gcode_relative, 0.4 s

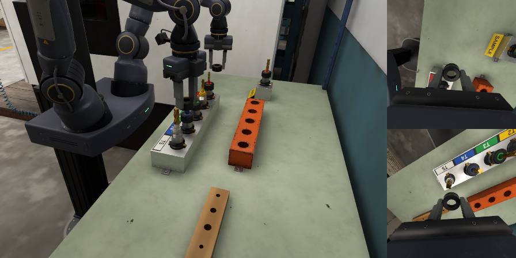R 435 -183 1067, 1 -1 -100, 36 93 0, 41. L 403 290 1008, 0 1 -100, 98 20 0, 41. Base. Camera 648 -771 1369, -26 81 -53, 95 32 1

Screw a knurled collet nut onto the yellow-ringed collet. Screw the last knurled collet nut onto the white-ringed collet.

T1 G91 G1 X-27.4 Y7.7 Z2.4 A-0.2 B0.2 C23.2 S31.5
T2 G91 G1 X-1.1 Y-82.4 Z37.4 A-0.1 B0.0 C1.5 S31.6
